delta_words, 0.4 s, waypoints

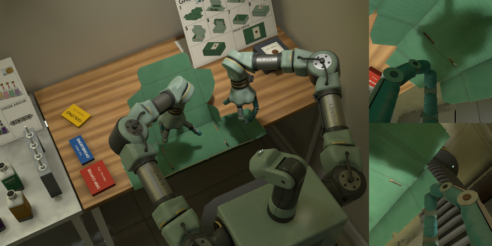R 167 1349 1022, 19 95 -26, 57 -32 -76, 73, tips 0 -117 122, 7 4 147, -7 4 147. L -121 1366 961, -24 97 -8, 95 26 18, 74, tips 0 117 122, 8 -4 147, -7 -4 146. Base. Camera 2262, -3 80 60, 100 4 0

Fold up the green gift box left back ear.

R left 40 up 10 near 8 tipaway 3 cw 32 tipright 1 close 2t500500501i499500500m500501500 L left 49 down 3 near 33 ccw 17 close 1t500500500i499500500m501500501 B500500500
